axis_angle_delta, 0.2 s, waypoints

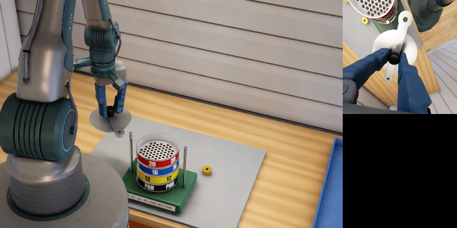R 463 -64 241, 0 1 -100, -42 91 1, 26. Base. Camera -834 -267 1203, 80 1 -60, 3 -100 2

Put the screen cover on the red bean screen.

position: -0.9 -2.4 2.2; rotation: -0.03 0.04 1.00 10.5; gripper: 0.0
base: 0.0 0.0 0.0
